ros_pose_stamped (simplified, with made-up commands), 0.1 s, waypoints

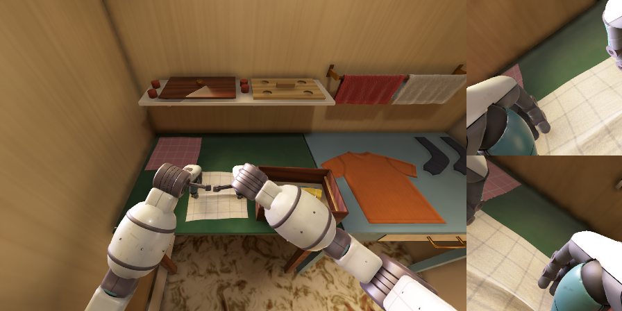R 614 -27 38, 1 -1 -100, 100 1 1, 37, tips 22 29 153, 30 87 155, 6 87 155. L 616 155 39, 1 1 -100, -100 0 -1, 37, tips 22 -29 154, 30 -87 155, 6 -87 155. Base. Head 0 46. Camera 188 0 682, 70 0 -72, 0 -100 0
right_pose: {position: {x: 0.6136, y: -0.0272, z: 0.0384}, orientation: {x: 0.705, y: 0.709, z: 0.002, w: 0.006}}
right_gripper: {position: 0.0373}
right_thumb: {thumb_x: 0.0217, thumb_y: 0.0293, thumb_z: 0.1534}
right_index: {index_x: 0.0298, index_y: 0.0870, index_z: 0.1547}
right_middle: {middle_x: 0.0058, middle_y: 0.0869, middle_z: 0.1548}
left_pose: {position: {x: 0.6163, y: 0.1546, z: 0.0389}, orientation: {x: -0.706, y: 0.708, z: 0.000, w: 0.006}}
left_gripper: {position: 0.0371}
left_thumb: {thumb_x: 0.0216, thumb_y: -0.0293, thumb_z: 0.1536}
left_index: {index_x: 0.0296, index_y: -0.0870, index_z: 0.1546}
left_middle: {middle_x: 0.0058, middle_y: -0.0868, middle_z: 0.1546}
base: {forward: 0.0000, left: 0.0000, turn_left: 0.000}
head: {pan: -0.002, tilt: 0.798}

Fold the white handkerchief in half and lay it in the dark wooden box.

right_pose: {position: {x: 0.6136, y: -0.0272, z: 0.0302}, orientation: {x: 0.705, y: 0.709, z: 0.002, w: 0.006}}
right_gripper: {position: 0.0372}
right_thumb: {thumb_x: 0.0218, thumb_y: 0.0295, thumb_z: 0.1531}
right_index: {index_x: 0.0299, index_y: 0.0863, index_z: 0.1547}
right_middle: {middle_x: 0.0058, middle_y: 0.0863, middle_z: 0.1548}
left_pose: {position: {x: 0.6163, y: 0.1547, z: 0.0288}, orientation: {x: -0.706, y: 0.708, z: 0.000, w: 0.006}}
left_gripper: {position: 0.0365}
left_thumb: {thumb_x: 0.0217, thumb_y: -0.0294, thumb_z: 0.1537}
left_index: {index_x: 0.0301, index_y: -0.0869, index_z: 0.1547}
left_middle: {middle_x: 0.0058, middle_y: -0.0860, middle_z: 0.1543}
base: {forward: 0.0009, left: 0.0002, turn_left: 0.000}
head: {pan: -0.005, tilt: 0.799}
